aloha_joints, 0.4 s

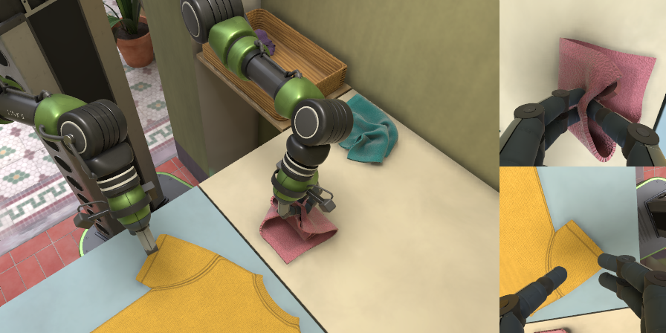R joints -7 -30 128 -23 -64 -144, 331 -228 113, 0 0 -100, -91 42 0, 33, tips 0 -26 145, 12 24 147, -12 24 146. L joints -24 18 76 26 -91 97, 533 4 79, 8 22 -97, -30 -93 -23, 0, tips 0 8 146, 12 -5 148, -12 -5 148. Torso joints 746. Base. Camera 683 -412 776, -33 51 -79, 84 54 0
[-0.414, 0.320, 1.324, 0.462, -1.585, 1.689, 0.00, 0.000, 0.008, 0.146, 0.012, -0.005, 0.148, -0.012, -0.005, 0.148, -0.126, -0.531, 2.237, -0.394, -1.117, -2.515, 0.26, 0.000, -0.026, 0.145, 0.012, 0.024, 0.147, -0.012, 0.024, 0.146, 0.746, 0.000, 0.000, 0.000]

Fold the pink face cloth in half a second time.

[-0.411, 0.322, 1.333, 0.438, -1.603, 1.695, 0.00, 0.000, -0.007, 0.139, 0.012, 0.006, 0.142, -0.012, 0.006, 0.142, -0.126, -0.531, 2.237, -0.394, -1.117, -2.515, 0.26, 0.000, -0.025, 0.145, 0.012, 0.024, 0.146, -0.012, 0.024, 0.146, 0.746, 0.000, 0.000, 0.000]
